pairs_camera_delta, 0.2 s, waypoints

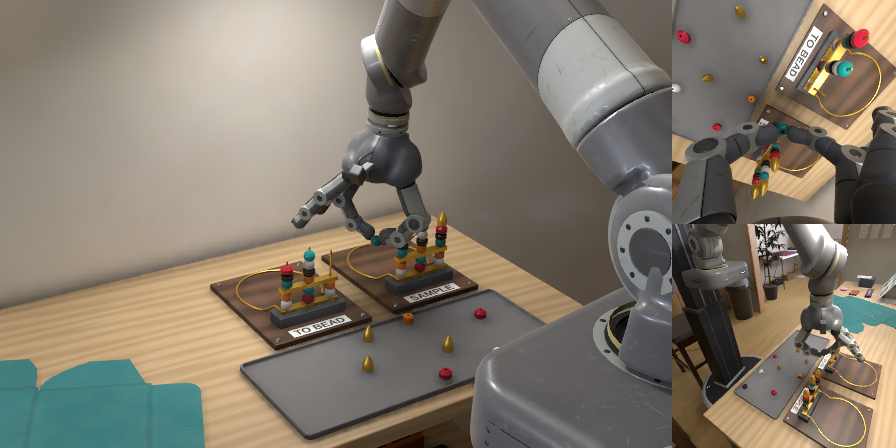R 60 21 1512, -7 89 45, -86 -28 42, 9, tips 0 -18 158, 30 116 164, 0 14 160, -30 116 164. Camera 782, 3 -91 -42

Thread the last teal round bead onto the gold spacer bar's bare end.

position x=-42 y=-10 z=-13 rotation rx=-0.1 ry=+1.6 rz=+0.7 grip=-4 thumb thumb_x=+0 thumb_y=+2 thumb_z=-1 index index_x=+0 index_y=+0 index_z=+0 middle middle_x=+0 middle_y=-1 middle_z=-1 ring ring_x=+0 ring_y=+0 ring_z=+0
